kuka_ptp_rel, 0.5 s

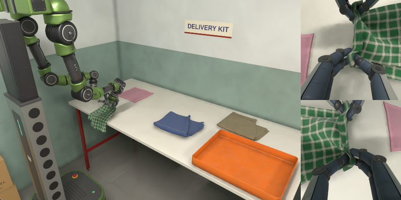R joints -8 5 82 24 -102 -5, 500 -56 875, 35 47 -81, 92 0 40, 0, tips 0 -10 144, 12 6 145, -12 4 146. L joints -8 5 81 26 -101 -6, 500 51 875, 35 -50 -79, -91 0 -41, 0, tips 0 6 145, 12 -5 147, -12 -4 147. Torso joints 773. Base. Camera -529 -1392 1704, 67 61 -43, 67 -75 -2

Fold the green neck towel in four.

R: PTP_REL {A1 0.92, A2 12.74, A3 -21.92, A4 -0.19, A5 3.67, A6 -2.80}
L: PTP_REL {A1 1.04, A2 12.74, A3 -22.15, A4 0.27, A5 3.92, A6 -3.03}
